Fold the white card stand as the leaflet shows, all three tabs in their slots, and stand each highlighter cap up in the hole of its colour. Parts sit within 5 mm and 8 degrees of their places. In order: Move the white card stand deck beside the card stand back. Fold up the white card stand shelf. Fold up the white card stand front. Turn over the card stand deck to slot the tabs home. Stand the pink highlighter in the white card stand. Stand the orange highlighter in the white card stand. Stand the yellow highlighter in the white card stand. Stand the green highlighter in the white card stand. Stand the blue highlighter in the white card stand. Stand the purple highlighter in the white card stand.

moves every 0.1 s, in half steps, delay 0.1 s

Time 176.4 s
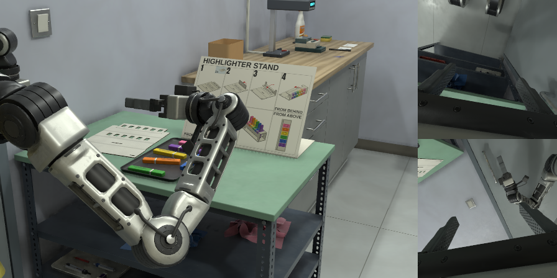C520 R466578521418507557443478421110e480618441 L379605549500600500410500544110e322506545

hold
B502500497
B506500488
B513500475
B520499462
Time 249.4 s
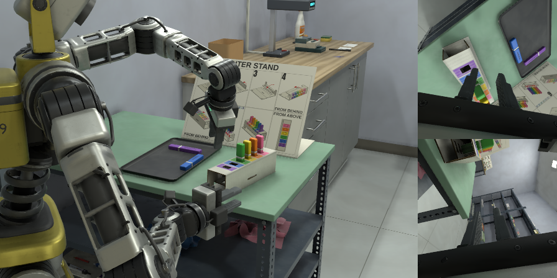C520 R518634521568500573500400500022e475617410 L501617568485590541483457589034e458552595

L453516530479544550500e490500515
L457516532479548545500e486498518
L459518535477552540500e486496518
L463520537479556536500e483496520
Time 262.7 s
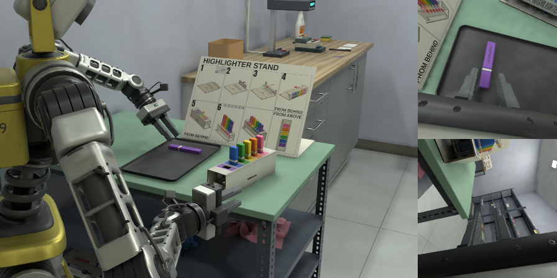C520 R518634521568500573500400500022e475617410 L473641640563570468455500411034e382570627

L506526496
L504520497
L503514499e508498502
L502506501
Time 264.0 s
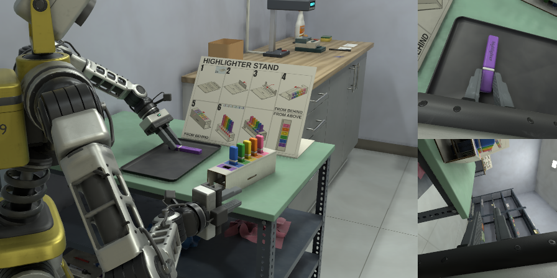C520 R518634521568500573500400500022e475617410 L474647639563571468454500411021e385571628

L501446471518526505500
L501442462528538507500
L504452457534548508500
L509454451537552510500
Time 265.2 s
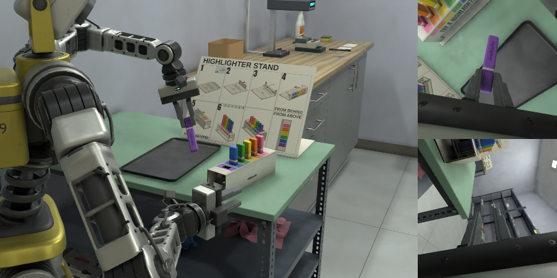C520 R518634521568500573500400500022e475617410 L488616601525597503403524507021e409554627

L550464407551540501500
L548466401552538500500e627446437
L547470398550534499500e625446418
L548478397551534497500e623458399
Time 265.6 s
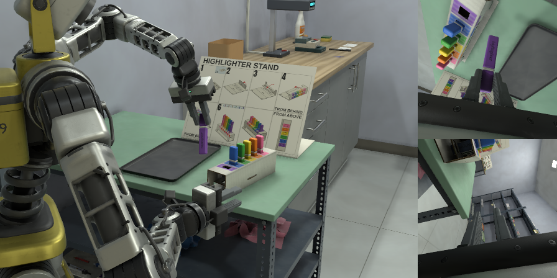C520 R518634521568500573500400500022e475617410 L499608580529590533410514542021e436543614

L549486399550532494500e612466386
L550502420547528492500
L546514445538524492500
L528514472521514495500
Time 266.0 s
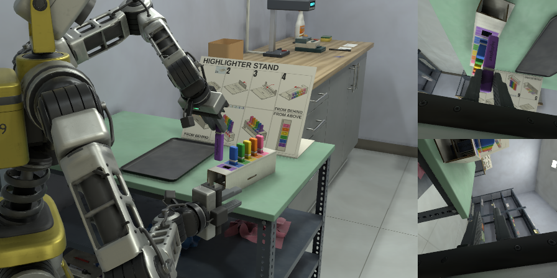C520 R518634520568500573500400500022e474617410 L510608561543572555423498564021e456539591

L509506491507506499500
L500500500500502500500
hold
L502500501
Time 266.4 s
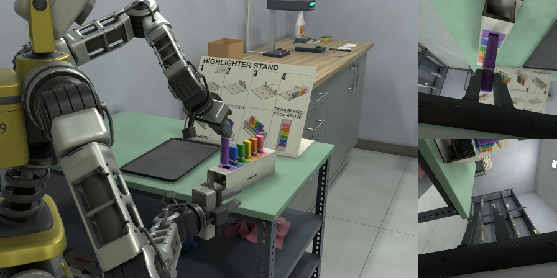C520 R518634521568500573500400500022e474617410 L511609561544571555424498564021e457540590

L505504507
L511510514
L508514511
L503514504
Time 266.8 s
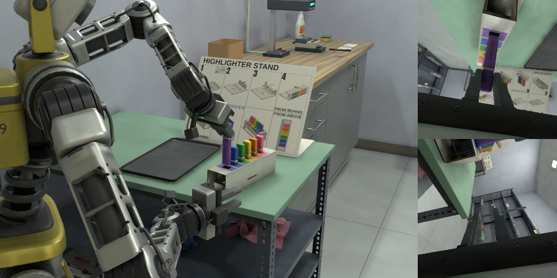C520 R518634521568500573500400500022e475617410 L512611563544571555424498564021e457541591

L500516500
L498522499
L500534500
L500542500
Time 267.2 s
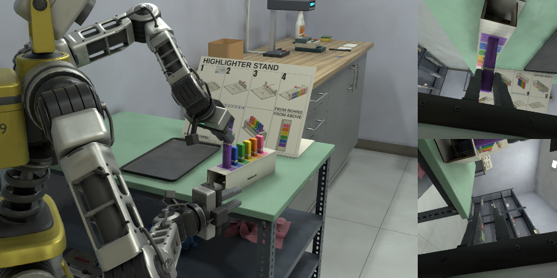C520 R518634521568500573500400500022e475617410 L512616563544571555423498564021e459544590

L499542502e510520494
L499534502e509514491
L498530499
L498530499
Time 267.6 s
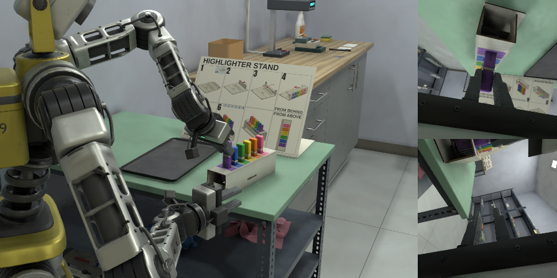C520 R518634521568500573500400500022e474617410 L512624563544571555423498564021e461548589

L500528500
L500520500
L500512500
hold
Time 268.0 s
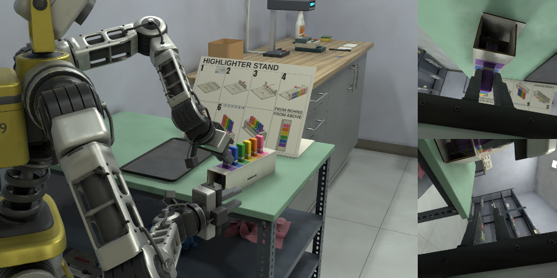C520 R518634521568500573500400500022e474617410 L512628563544571555424498564021e462551589

hold
L500502500500500500513
hold
hold
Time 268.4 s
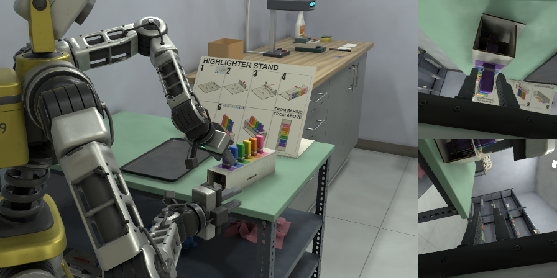C520 R518634521568500573500400500022e474617410 L512628563544571555424498564034e462551589

hold
L500498500
L497490496
L491478491500500500536
L486456484
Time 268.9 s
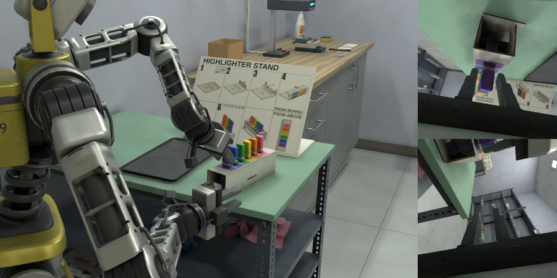C520 R518634521568500573500400500022e474617410 L511626562544571555424498564039e461550589

L483436480e491458495
L480414474e486444493
L475404469e483444494
L478410473e484450492
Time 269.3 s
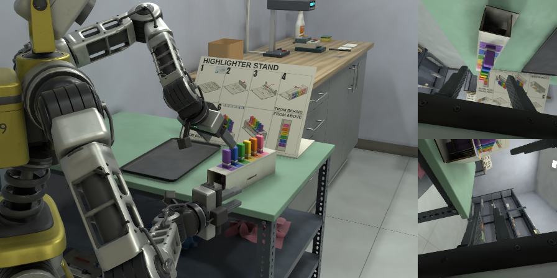C520 R518634521568500573500400500022e474617410 L507608557545571555424498565070e458539588

L482426477e487460491
L491458487e492478494
L497488496
hold
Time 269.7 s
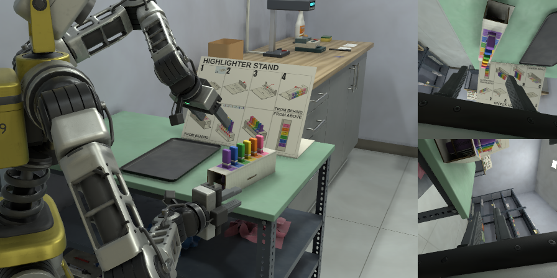C520 R518634521568500573500400500022e474617410 L504598553544571555424498564070e456534587

hold
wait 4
L500502500
hold
hold
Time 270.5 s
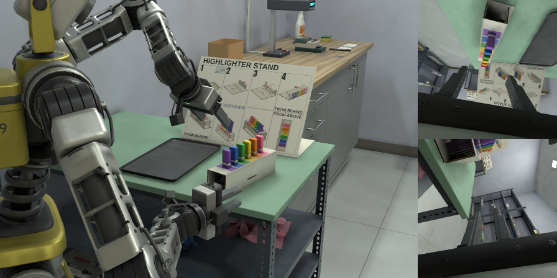C520 R518634521568500573500400500022e474617410 L504599554544571555424498564070e457534587

hold
hold
hold
hold
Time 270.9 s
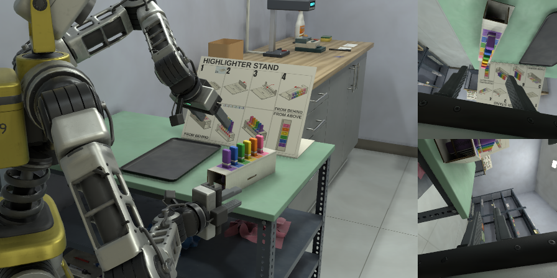C520 R518634521568500573500400500022e474617410 L504599554544571555424498564070e457534587

hold
hold
hold
hold
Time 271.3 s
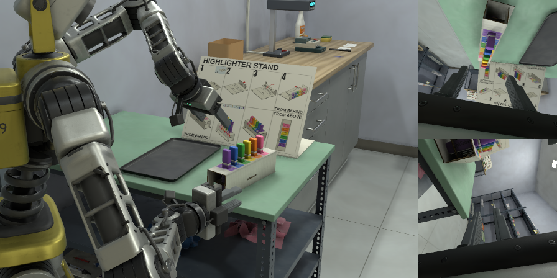C520 R518634521568500573500400500022e474617410 L504599554544571555424498564070e457534587

done
